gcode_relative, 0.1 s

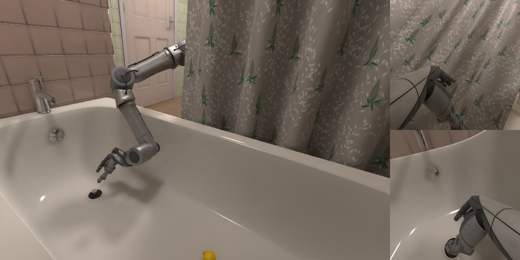R 522 -582 228, 32 -67 -67, -90 -44 0, 37, tips 12 13 134, 16 85 136, 7 47 77, -11 43 70. L 327 86 355, 6 -98 -18, -91 2 -41, 104, tips 9 10 133, 25 -112 135, 7 -113 135, -11 -113 131. Camera 1201 -202 766, -91 4 -41, 2 100 5

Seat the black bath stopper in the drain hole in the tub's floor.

T1 G91 G1 X-1.1 Y1.5 Z6.0 A0.0 B0.0 C0.0 S41.6
T1 M100 (ring) 0.0 0.0 1.1
